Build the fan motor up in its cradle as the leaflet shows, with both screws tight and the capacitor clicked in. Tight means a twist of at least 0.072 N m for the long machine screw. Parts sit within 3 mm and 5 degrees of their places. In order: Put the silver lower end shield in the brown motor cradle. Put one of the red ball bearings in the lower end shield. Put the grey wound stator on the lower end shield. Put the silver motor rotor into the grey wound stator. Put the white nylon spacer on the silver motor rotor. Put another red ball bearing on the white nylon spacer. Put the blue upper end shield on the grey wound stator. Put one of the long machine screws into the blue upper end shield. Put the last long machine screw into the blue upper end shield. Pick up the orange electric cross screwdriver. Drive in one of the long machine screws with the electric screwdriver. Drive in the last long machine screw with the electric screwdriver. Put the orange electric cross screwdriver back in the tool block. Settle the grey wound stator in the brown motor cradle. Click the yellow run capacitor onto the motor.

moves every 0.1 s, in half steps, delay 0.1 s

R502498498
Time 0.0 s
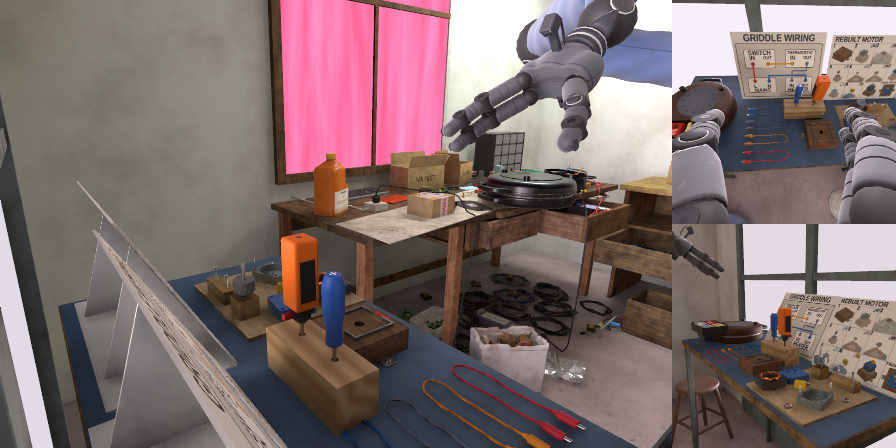C515 R558507397433562459450502586152t500408677i515590678m485590678e632455537

R502502496
R502510496e504520506
R502524496e504534506
R502536498e504546506
R502546498e502552506
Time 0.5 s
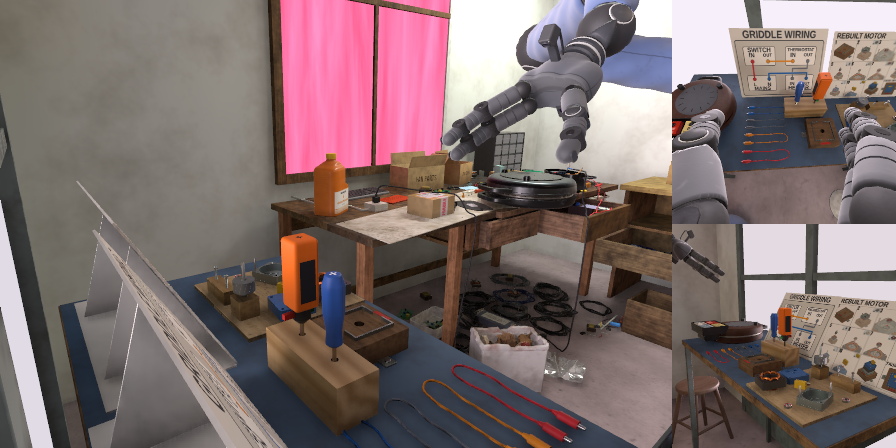C515 R558511397433562459450503586152t500408677i515590678m485590678e632459537

R502546498e502552506
R502536496e504546506
R502536496e504548506
R502540498e504550506
R502540498e504548506
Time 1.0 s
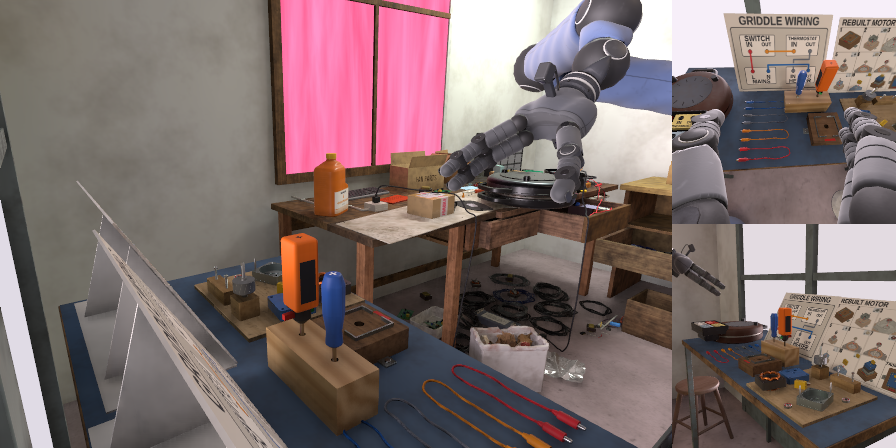C515 R558523397433562459450503586152t500408677i515590678m485590678e632470537

R502538498e504546506
R502536496e504546506
R502538496e504548504
R502540498e504550506
R502536498e504548506
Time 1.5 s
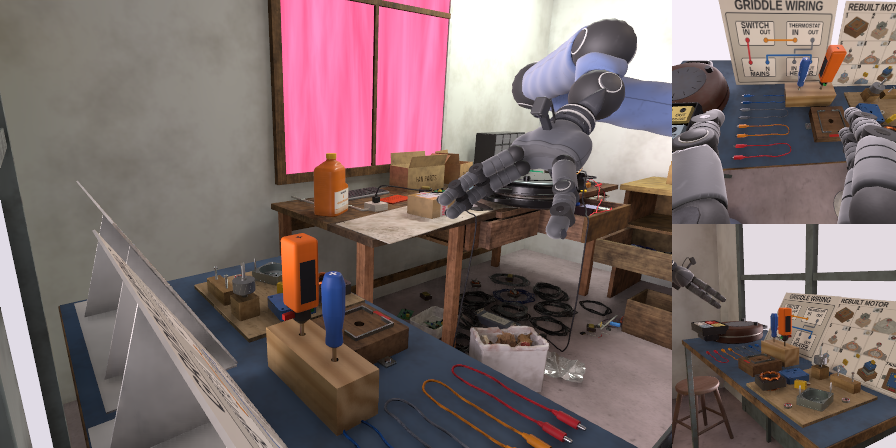C515 R558535397433562459450503586152t500408677i515590678m485590678e632482537

R502536498e504546506
R502534496e504542504
R502522496e504534504
R502508498
hold
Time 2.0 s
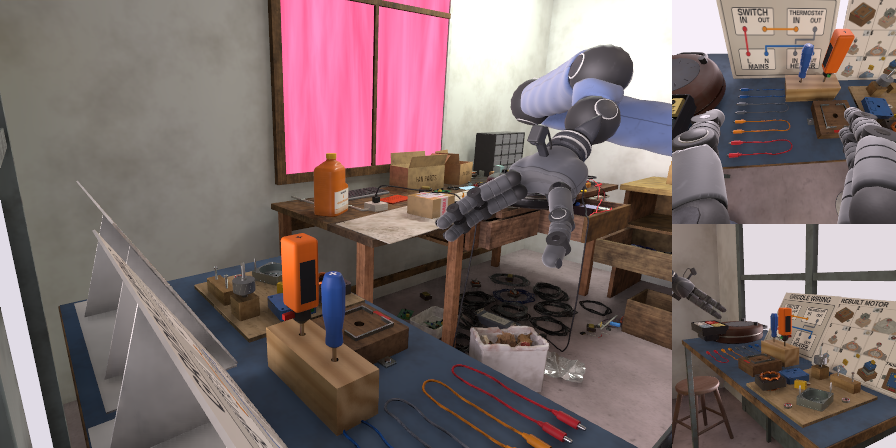C515 R558543397433562459450503586152t500408677i515590678m485590678e632492537

hold
hold
hold
R505488520504504494500
R510478545507508488500
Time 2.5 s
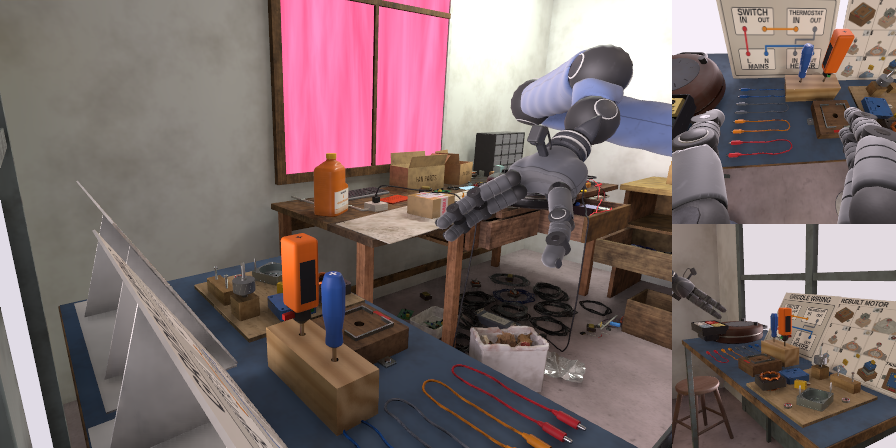C515 R558543397433562460450503587152t500408677i515590678m485590678e632492537

R515466567509512484500
R518460583513514479500
R518456593515516477500
R518454595515518477500e545442514
R518456593517518477500e542442510
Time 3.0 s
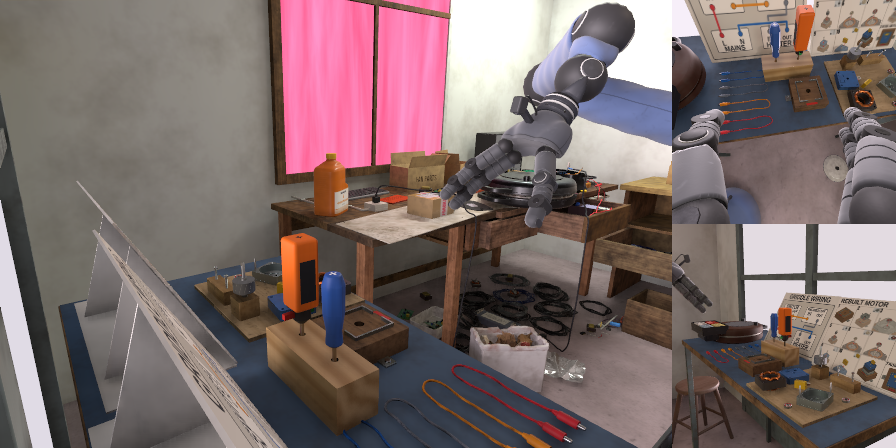C515 R562535417440575472460502592152t500408677i515590678m485590678e642480542

R518456593517518479500
R516458585517518481500
R514462581517518481500e536436496
R513464573517518483500e549414490
R515466567515516487500e555412489
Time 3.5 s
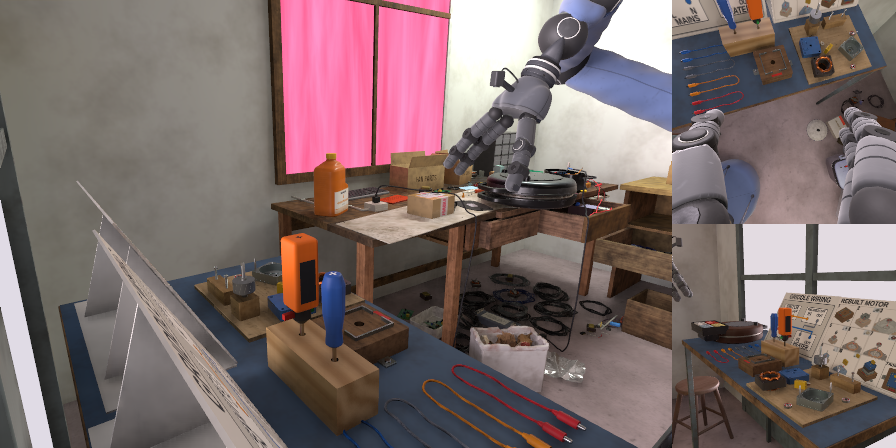C515 R567524444453588492476496597152t500408677i515590678m485590678e652465544

R512472553512512491500e549426486
R508480538510508492500e539442486
R503488520506506494500e523464489
hold
R502498498
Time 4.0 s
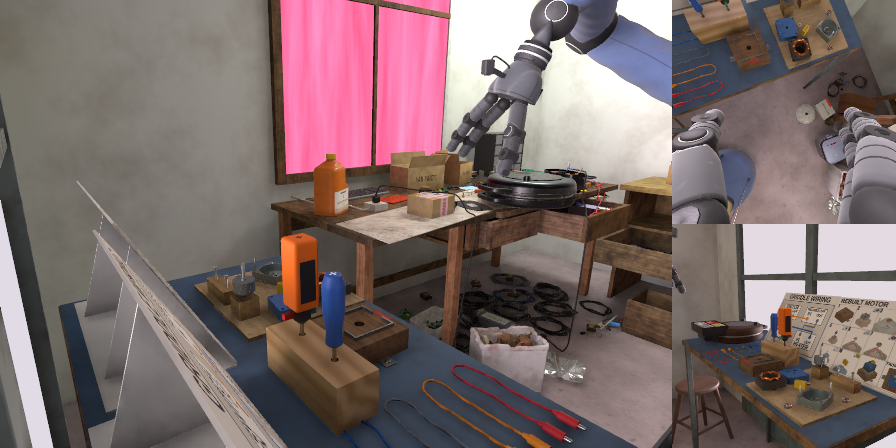C515 R570519455460591503484490598152t500408677i515590678m485590678e664447541

hold
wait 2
R502496496
R502494494
hold
hold
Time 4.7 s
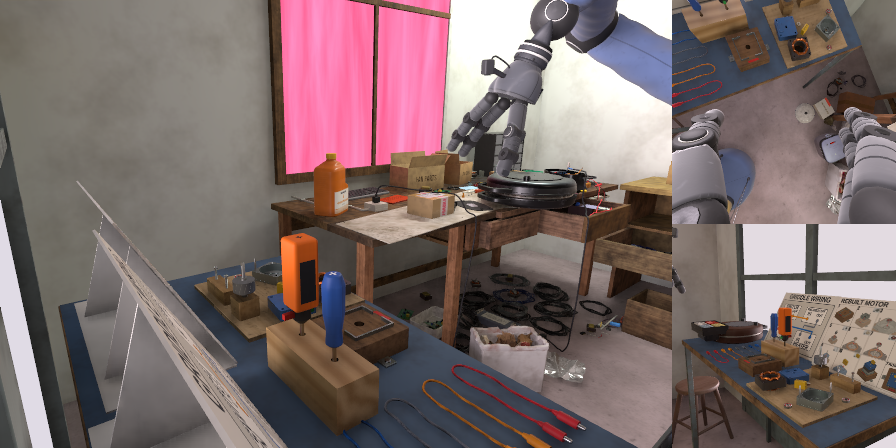C515 R570519455460592503484489598152t500408677i515590678m485590678e664446540

hold
B501500501
B506497503
B513494505
R498500500 B520491508
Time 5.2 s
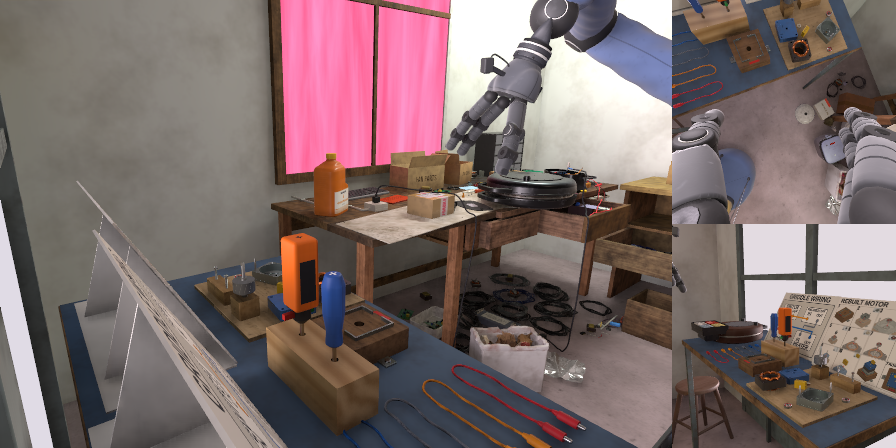C515 R568518455460591503483489598152t500408677i515590678m485590678e662446540

B528487512
B534484516
B540482518
B545480520
B550479522
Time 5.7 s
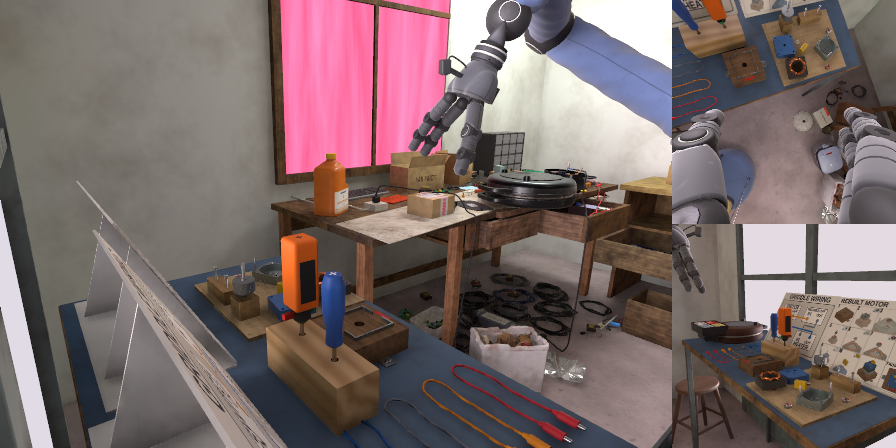C515 R548519457460591501478489597152t500408677i515590678m485590678e640446546

B553477523
B554476523
B555476524
B555476524
B554477524
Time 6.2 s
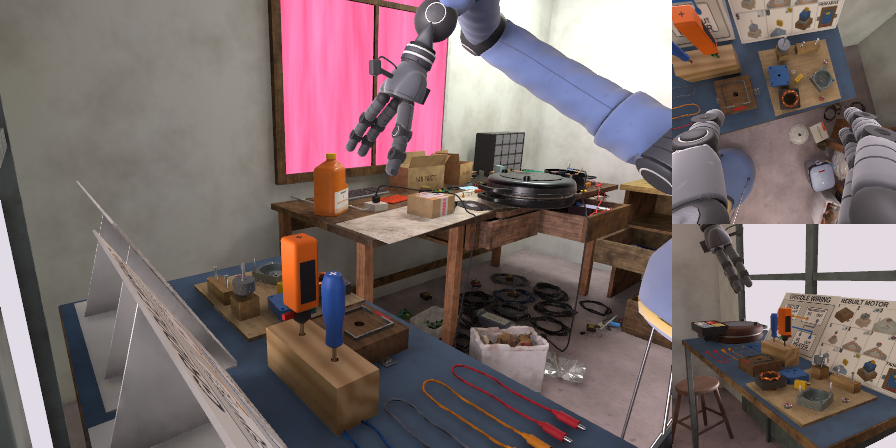C515 R515519457460592497469490595152t500408677i515590678m485590678e600446554

B551478523
B546479520
B542481518
B536484516
B530487513
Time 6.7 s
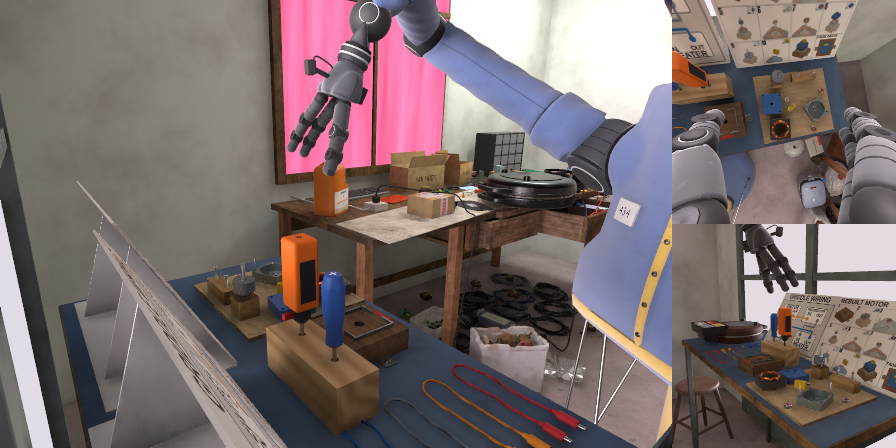C515 R487518454460592494462490592152t500408677i515590678m485590678e562446558

B523490510
B515493507
B507496503
hold
hold
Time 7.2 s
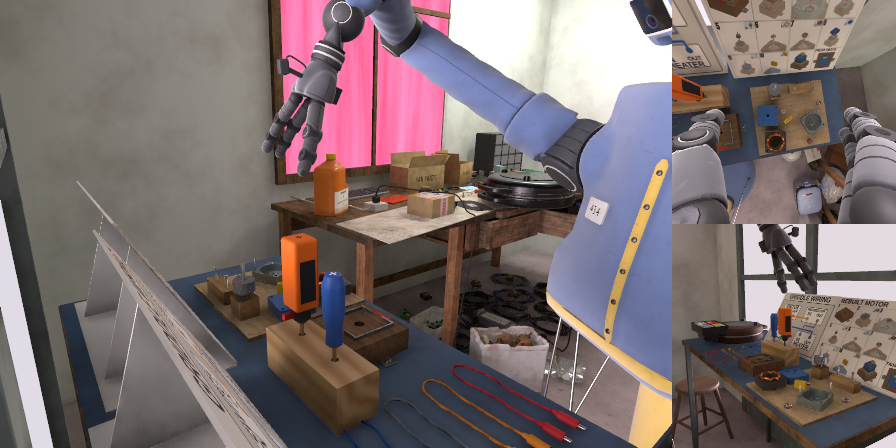C515 R477518453460592493460489591152t500408677i515590678m485590678e547446559

hold
hold
hold
hold
hold
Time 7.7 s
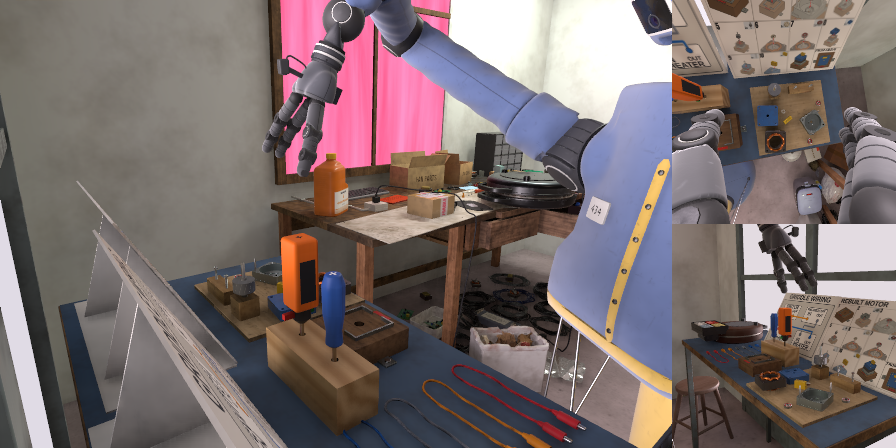C515 R477519453460592493460489591152t500408677i515590678m485590678e547446559

hold
hold
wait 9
R498512510498508500500t500501500i500499500m500499500e510500510
R491528524494520498500t500510500i500490500m500490500e521492519
R486542537490530498500t500512500i500488500m500488500e527492523
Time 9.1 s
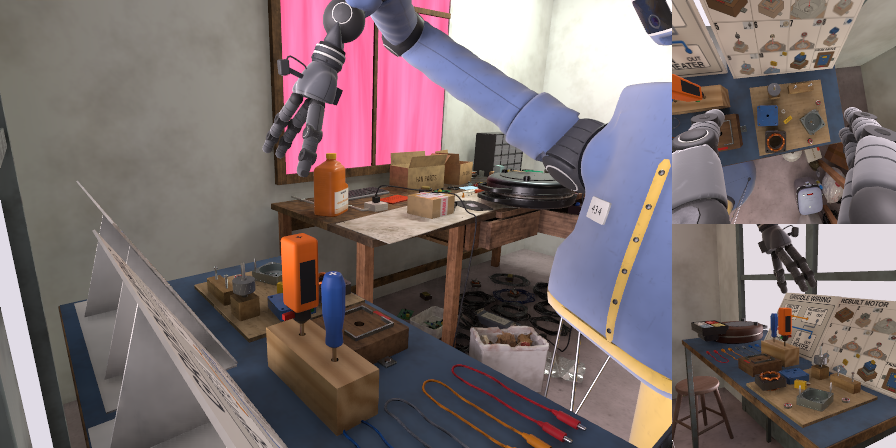C515 R477520454460592493462490592152t500408677i515590678m485590678e548446559

R482552545488534497500t500511499i500489499m500489499e529490525
R480562553486538495500t500508499i500490499m500490499e533484520
R480564553486540493500t500507500i500489500m500489500e521494517
R480570553489540487500t500506500i500488500m500488500e497522518
R478572551489540483500t500506500i500488500m500488500
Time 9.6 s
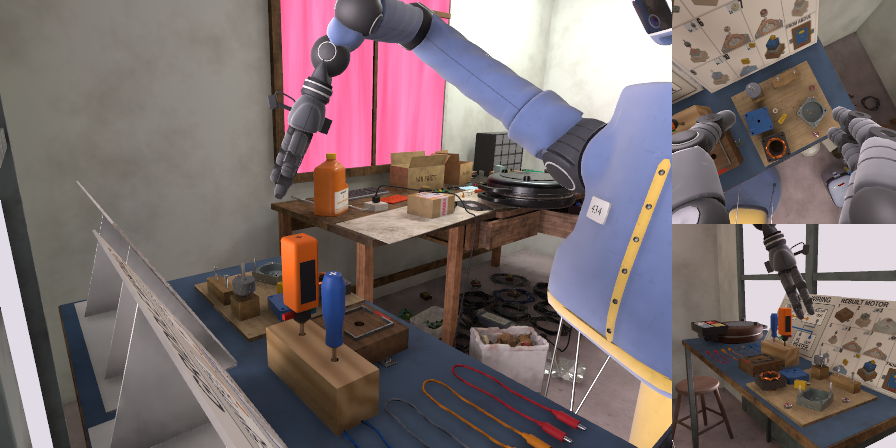C515 R472535466463593496494502600124t500425677i515572678m485572678e555442563

R478576547491538480500t500507500i500488500m500488500
R480576545495536476500t500508500i500495500m500495500
R482576543497534474500t500508500i500495500m500495500e460542494
R480574537497532474500t500509500e460540490
R482570535499530476500t500499500e461540486
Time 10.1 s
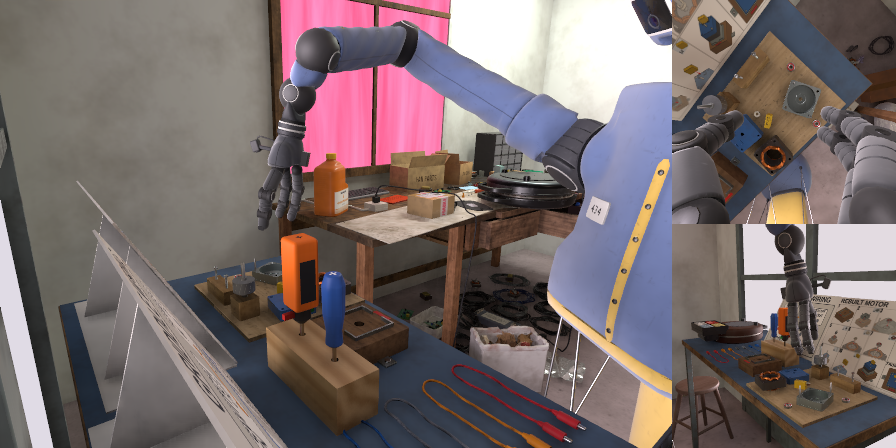C515 R466557480482598499530507595100t500436677i515558678m485558678e547453565

R487566531501526480500t500507500i500491500m500491500e463540486
R491556522501518486500t500503500i500499500m500499500e470534491
R495548512500510490500i500499500m500499500
R500532504t500501500i500504500m500504500
R502520500502502500500
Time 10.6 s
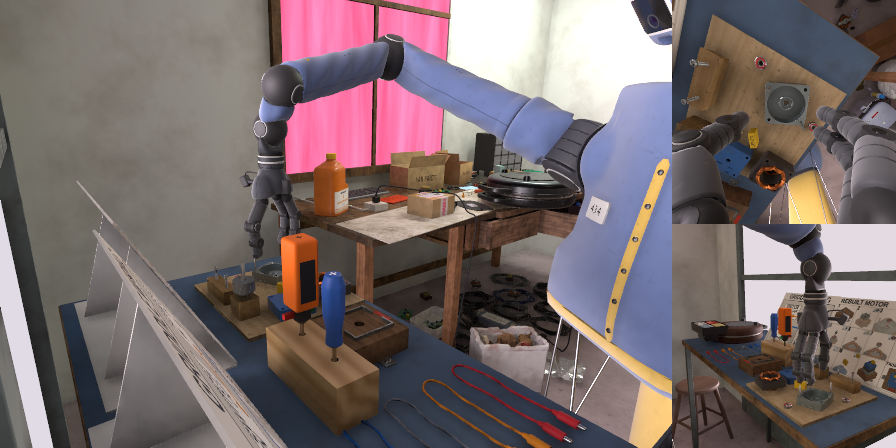C515 R463575488500600500550500587088t500442677i515553678m485553678e538462562

R502508498
hold
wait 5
R502498500
hold
hold
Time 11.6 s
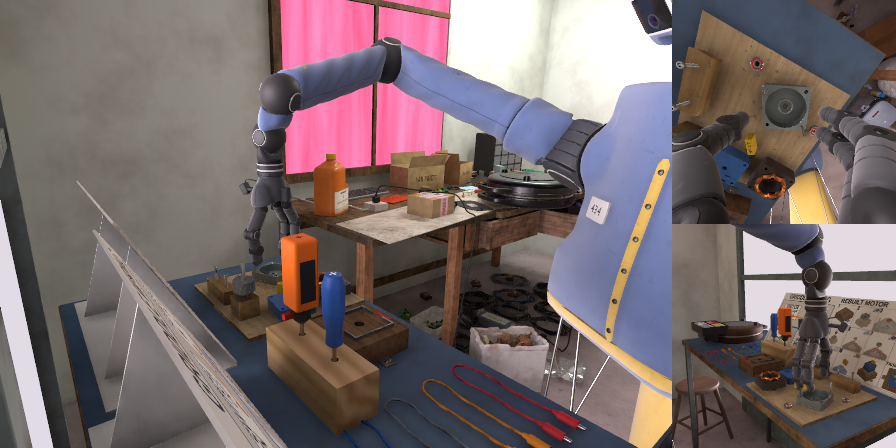C515 R463578488500600500550500586090t500443677i515555678m485555678e537463562

hold
R500512500
R498530504498500500500
R498540504
R500538502
R502532498
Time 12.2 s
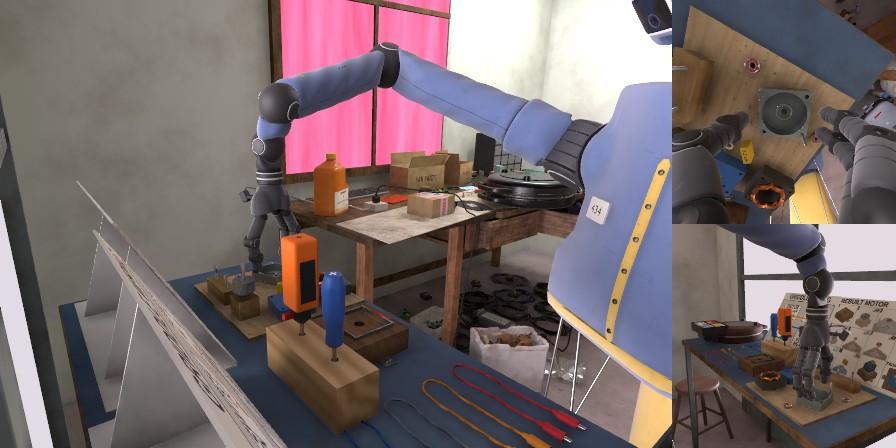C515 R462583489501600500551500586090t500443677i515555678m485555678e536467563

R504522498
R502510498
hold
hold
hold
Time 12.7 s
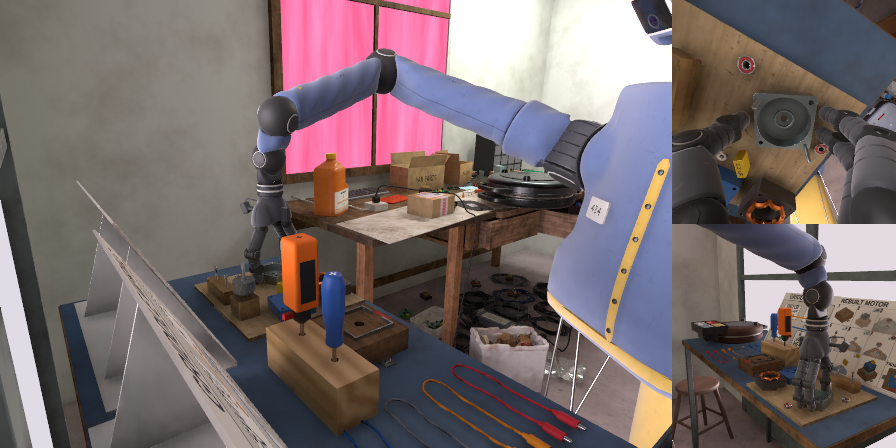C515 R462590489500600499550500586090t500443677i515555678m485555678e535470563

Rt500505500i500495500m500495500
hold
Rt500505500i500495500m500495500
Rt500505500i500495500m500495500
Rt500505500i500495499m500495499
Rt500505498i500495498m500495498
Rt500501500i500499500m500499500
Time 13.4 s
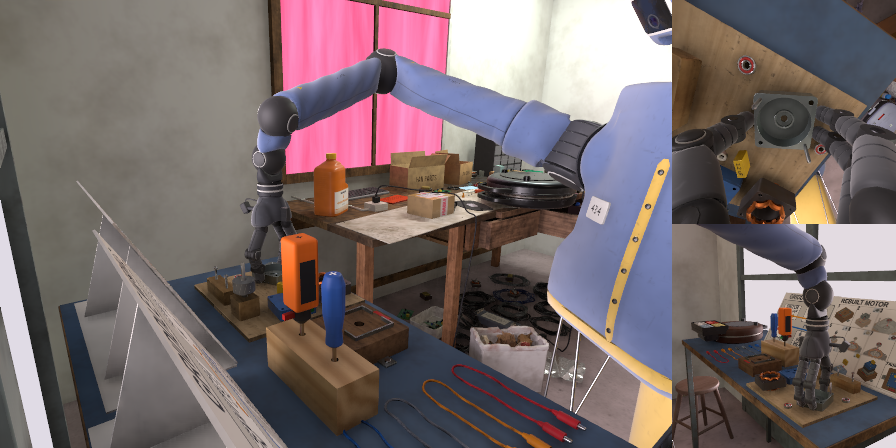C515 R462590489500600499550500586076t500450677i515549678m485549678e535470563

Rt500508499i500495500m500495500
Rt500516498i500489500m500489500
Rt500521497i500484499m500484499
hold
Rt500522496i500482497m500482497
